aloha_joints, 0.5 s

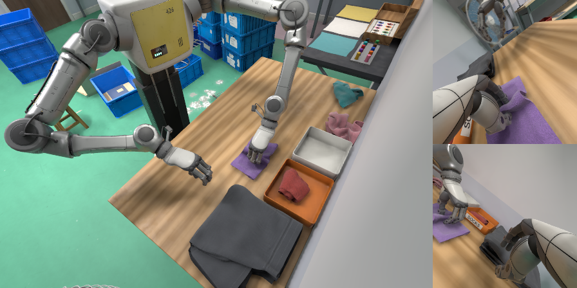R joints 30 67 -65 123 -8 -39 80, 582 -212 925, 36 16 -92, 84 37 39, 40, tips 14 23 134, 25 79 135, 7 79 135, -11 79 132. L joints 80 41 -122 88 -6 5 89, 604 48 821, 1 -2 -100, -31 95 -2, 14, tips 17 -39 131, 24 -68 134, 7 -71 134, -11 -69 132. Torso joints 772. Base. Camera 955 -396 1601, -51 36 -78, 64 76 -7
[1.403, 0.713, -2.126, 1.540, -0.104, 0.088, 1.552, 0.13, 0.017, -0.039, 0.131, 0.024, -0.068, 0.134, 0.007, -0.071, 0.134, -0.011, -0.069, 0.132, 0.526, 1.173, -1.136, 2.149, -0.146, -0.682, 1.390, 0.39, 0.014, 0.023, 0.134, 0.025, 0.079, 0.135, 0.007, 0.079, 0.135, -0.011, 0.079, 0.132, 0.772, 0.000, 0.000, 0.000]

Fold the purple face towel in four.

[1.391, 0.717, -2.114, 1.536, -0.107, 0.090, 1.545, 0.00, 0.017, -0.049, 0.130, 0.024, -0.061, 0.133, 0.007, -0.065, 0.134, -0.012, -0.064, 0.132, 0.526, 1.173, -1.136, 2.149, -0.146, -0.682, 1.390, 0.39, 0.014, 0.022, 0.134, 0.025, 0.079, 0.135, 0.007, 0.079, 0.135, -0.011, 0.079, 0.131, 0.772, 0.000, 0.000, 0.000]
